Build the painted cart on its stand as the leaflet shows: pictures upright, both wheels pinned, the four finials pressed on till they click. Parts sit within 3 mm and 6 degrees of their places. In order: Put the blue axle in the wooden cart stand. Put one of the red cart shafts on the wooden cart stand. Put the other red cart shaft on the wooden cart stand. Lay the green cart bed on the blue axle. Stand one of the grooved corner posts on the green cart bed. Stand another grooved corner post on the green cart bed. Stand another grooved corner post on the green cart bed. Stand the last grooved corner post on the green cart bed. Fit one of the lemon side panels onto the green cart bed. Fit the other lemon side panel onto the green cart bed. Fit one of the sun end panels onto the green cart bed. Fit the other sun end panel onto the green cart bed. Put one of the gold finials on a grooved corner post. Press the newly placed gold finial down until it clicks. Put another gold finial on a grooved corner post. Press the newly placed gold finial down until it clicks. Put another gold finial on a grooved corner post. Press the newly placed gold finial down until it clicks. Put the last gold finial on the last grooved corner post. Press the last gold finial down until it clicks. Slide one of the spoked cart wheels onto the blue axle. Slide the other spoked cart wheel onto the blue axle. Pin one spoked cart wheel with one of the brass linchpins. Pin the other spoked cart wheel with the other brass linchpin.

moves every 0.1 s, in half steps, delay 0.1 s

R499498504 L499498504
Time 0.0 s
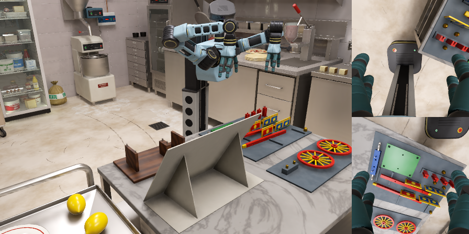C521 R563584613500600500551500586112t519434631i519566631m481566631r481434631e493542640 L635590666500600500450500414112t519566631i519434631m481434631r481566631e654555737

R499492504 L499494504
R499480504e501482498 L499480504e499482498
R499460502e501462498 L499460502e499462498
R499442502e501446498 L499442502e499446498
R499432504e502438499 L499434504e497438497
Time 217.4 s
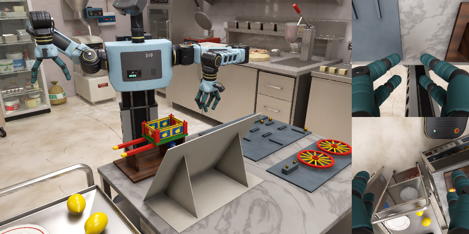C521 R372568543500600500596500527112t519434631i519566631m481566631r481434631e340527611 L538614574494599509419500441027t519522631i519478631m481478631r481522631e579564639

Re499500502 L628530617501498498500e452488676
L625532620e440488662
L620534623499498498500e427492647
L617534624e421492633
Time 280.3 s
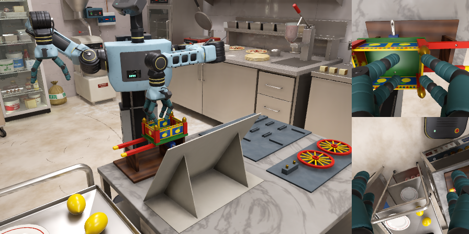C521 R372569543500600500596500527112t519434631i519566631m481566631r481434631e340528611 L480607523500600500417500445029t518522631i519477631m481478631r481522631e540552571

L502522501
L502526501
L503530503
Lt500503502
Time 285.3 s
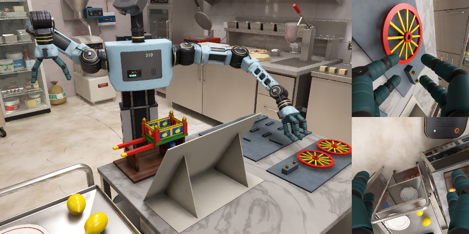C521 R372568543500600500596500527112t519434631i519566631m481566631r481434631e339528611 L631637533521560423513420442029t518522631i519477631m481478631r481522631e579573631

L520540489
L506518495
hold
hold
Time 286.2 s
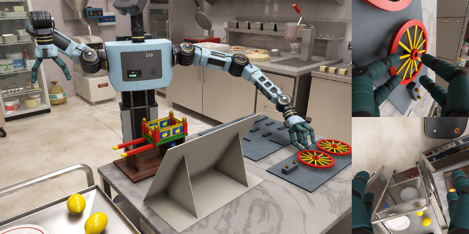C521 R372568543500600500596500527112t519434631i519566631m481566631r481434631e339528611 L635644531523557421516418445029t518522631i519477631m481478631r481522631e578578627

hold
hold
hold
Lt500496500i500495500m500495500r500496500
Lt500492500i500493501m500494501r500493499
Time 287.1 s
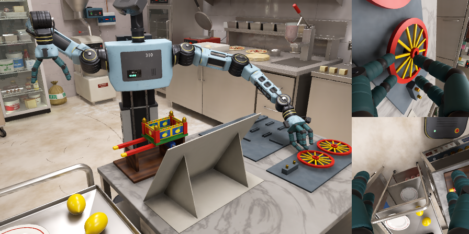C521 R372568543500600500596500527112t519434631i519566631m481566631r481434631e339528611 L634644531523557421516418445022t518507627i519469632m481470632r481513629e578578627

Lt500492498i500495500m500494500r500493497
Lt500492498i500495500m500495500r500493497
Lt500492497m500496499r500493496
Lt500492496r500493496
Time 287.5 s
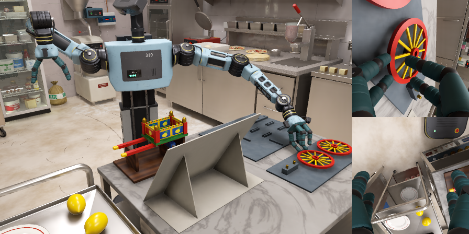C521 R372568543500600500596500527112t519434631i519566631m481566631r481434631e339528611 L634644531523557421516418445018t518498624i519464632m481464631r481505625e578578627

Lt500493496r500493496
Lt500495498m500499500r500493496
Lr500494497
Lr500495497
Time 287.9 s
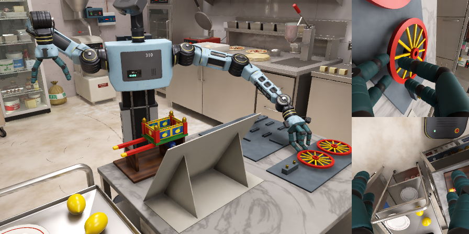C521 R372568543500600500596500527112t519434631i519566631m481566631r481434631e339528611 L634644531523557421516418445012t518491621i519463632m481463631r481497621e578578627

Lr500495498
hold
hold
L499496502
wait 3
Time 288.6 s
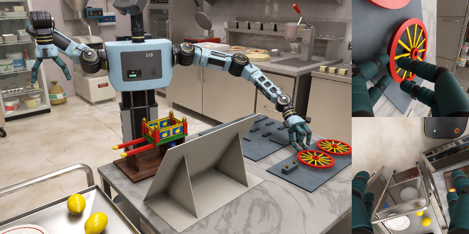C521 R372568543500600500596500527112t519434631i519566631m481566631r481434631e339528611 L634644531523557421516418445011t518490621i519463632m481463631r481493619e578578627

L499508504
L501518504
L501520504
L500514500
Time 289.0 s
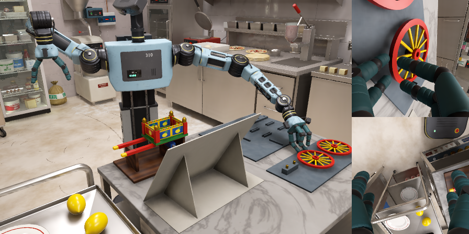C521 R372568543500600500596500527112t519434631i519566631m481566631r481434631e339528611 L634646532523557421516418445011t518490621i519463632m481463631r481493619e577579627

L501506498
L502500494
L502498492
L503498488
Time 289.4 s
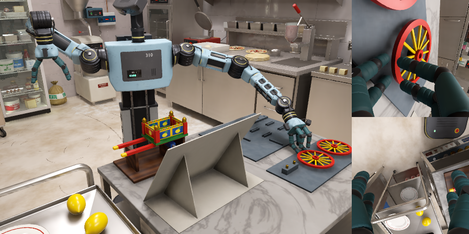C521 R372568543500600500596500527112t519434631i519566631m481566631r481434631e339528611 L635647531523557421516418445011t518490621i519463632m481463631r481493619e577580625

L502498486
L502496486
L501496490i500500499
hold
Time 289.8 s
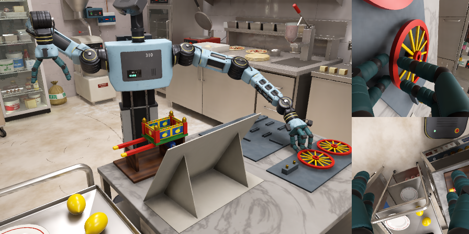C521 R372568543500600500596500527112t519434631i519566631m481566631r481434631e339528611 L635647529523557421516418445012t518490621i519463631m481463631r481493619e577581623

hold
hold
hold
Li500510501m500511501
Li500509501m500510501
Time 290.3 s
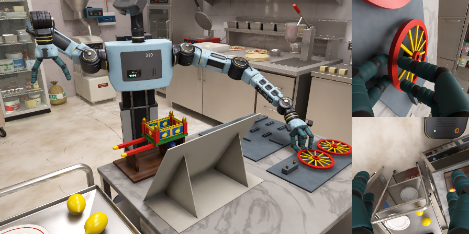C521 R372568543500600500596500527112t519434631i519566631m481566631r481434631e339528611 L636647528523557421516418445011t518490621i519463631m481463631r481493619e576581623

Li500509501m500510501
Li500510501m500510500
L499498502i500510500m500511499
Lt500500499i500510499m500511499
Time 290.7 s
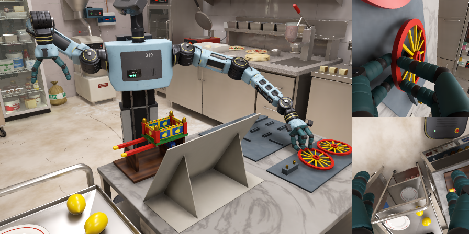C521 R372568543500600500596500527112t519434631i519566631m481566631r481434631e339528611 L636647528523557421516418445002t518491621i519472632m481474632r481493619e576581623

Li500511499m500511499r500500499
Lt500498498m500512498r500499498
Lt500496497m500512497r500497497
Lt501495496r500495496
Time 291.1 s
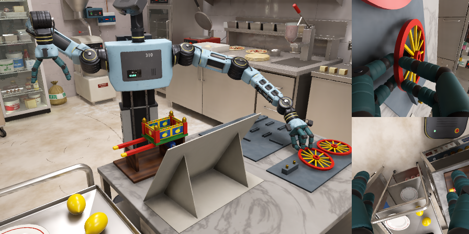C521 R372568543500600500596500527112t519434631i519566631m481566631r481434631e339528611 L636647529523557421516418445001t518492621i519475633m481478633r481495619e576581623

L498498499500500500500
hold
hold
L500498500
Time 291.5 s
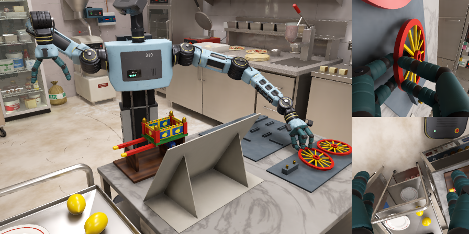C521 R372568543500600500596500527112t519434631i519566631m481566631r481434631e339528611 L635647528523557421516418445000t519491620i519475633m481478632r481494619e577581622

hold
hold
L498466499
L498432499501502496500
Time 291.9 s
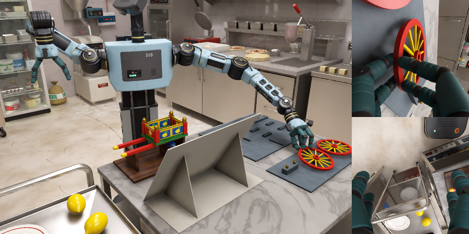C521 R372568543500600500596500527112t519434631i519566631m481566631r481434631e339528611 L636646528523557421516418445000t519491620i519475633m481478632r481494619e577580623

L491392502503510488500
L481366507508518479500
L459352513512524472500
L433348516515530469500
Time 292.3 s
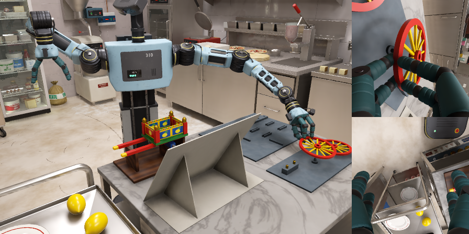C521 R372568543500600500596500527112t519434631i519566631m481566631r481434631e339528611 L633628528523558422505419441000t519491620i519475633m481478632r481494619e579569630

L402364521518534466500
L376384526520536466500
L354412528523540465500
L339434529523542465500
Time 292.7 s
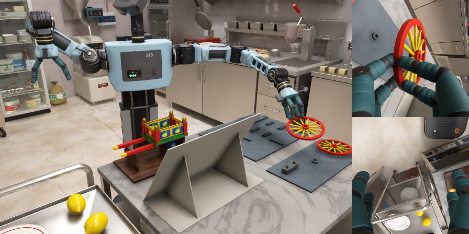C521 R372568543500600500596500527112t519434631i519566631m481566631r481434631e339527611 L616609532519562424480427435000t519491620i519475633m481478632r481494619e579564644

L330454531525546466500
L326466532525548466500
L324468531524552468500
L326466530526554468500
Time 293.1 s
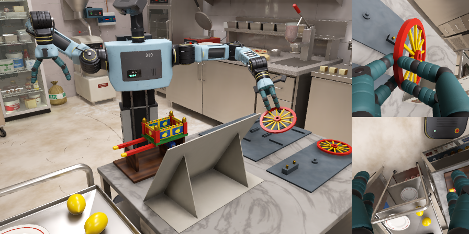C521 R372568543500600500596500527112t519434631i519566631m481566631r481434631e339527611 L590603536514569429452442434000t519491620i519475633m481478632r481494619e577564652

L329456529526556468500
L331448527526556470500
L334434526526558470500
L338424525526560470500
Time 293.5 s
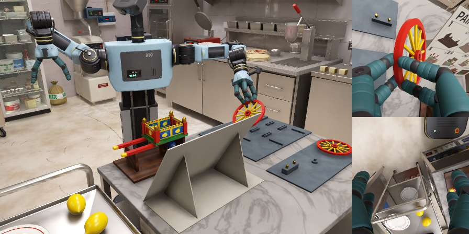C521 R372568543500600500596500527112t519434631i519566631m481566631r481434631e339527611 L564595540506576435426460446000t519491620i519475633m481478632r481494619e577563650

L343412522524562469500
L347408524524564469500e509462400
L346410525522564469500
L345418531522564469500
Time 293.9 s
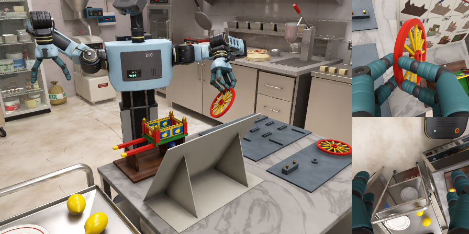C521 R372568543500600500596500527112t519434631i519566631m481566631r481434631e339528611 L540582544500583444407479469000t519491620i519475633m481478632r481494619e579558636

L339434538522566467500
L333452544520566466500
L329472549520566466500e455420370
L328490553518564466500
